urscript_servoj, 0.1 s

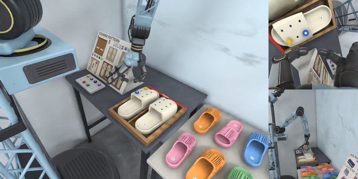R joints 38 53 36 131 116 -33 78, 465 -40 908, -20 2 -98, -88 44 19, 28, tips 0 -28 159, 30 124 158, 0 24 160, -30 125 157. Torso joints 670. Camera -1 -584 1399, 53 59 -61, 75 -67 1
servoj([0.6612, 0.9209, 0.6282, 2.2805, 2.0198, -0.5710, 1.3676])
rq_move(208)
set_thumb([0.000, -0.028, 0.159])
set_index([0.030, 0.124, 0.158])
set_middle([0.000, 0.024, 0.160])
set_ring([-0.030, 0.125, 0.157])
set_torso([0.670])

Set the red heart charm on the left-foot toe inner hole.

servoj([0.5712, 0.9057, 0.6318, 2.3682, 1.8851, -0.5794, 1.2791])
rq_move(211)
set_thumb([0.000, -0.025, 0.157])
set_index([0.030, 0.125, 0.157])
set_middle([0.000, 0.023, 0.161])
